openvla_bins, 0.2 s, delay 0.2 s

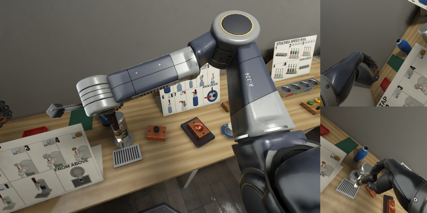R -174 39 506, 0 66 75, -33 -71 62, 24, tips 16 26 124, 24 66 125, 6 66 125, -10 43 56, -22 42 51. L -483 39 428, -21 42 88, -11 89 -45, 14, tips 15 -31 124, 24 -60 125, 7 -60 125, -10 -43 56, -22 -42 51. Base. Head -17 49. Camera 726, 0 -66 -75

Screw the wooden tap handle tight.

128 128 128 128 159 163 24 127 124 130 128 130 129 128 129 129 128 128 128 128 128 128 128 128 128 128 128 128 1 128 128 128 128 128 128 128 128 128 128 128 128 128 128 128 128 128 128 128 128
